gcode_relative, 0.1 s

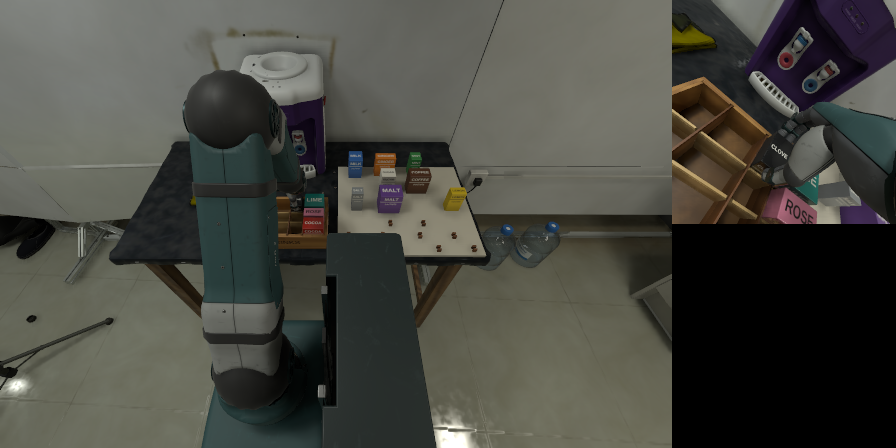R 66 -528 858, 0 -3 -100, -1 -100 3, 51, tips 15 12 125, 24 78 125, 6 78 125. Base. Head -90 52. Camera -60 98 1533, 0 -61 -79, -100 0 0

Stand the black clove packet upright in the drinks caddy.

G91 G1 X0.0 Y0.0 Z0.0 A0.0 B-0.1 C0.2 S35.6
M100 (thumb) -0.9 -2.6 0.3
M100 (index) -0.1 0.9 0.3
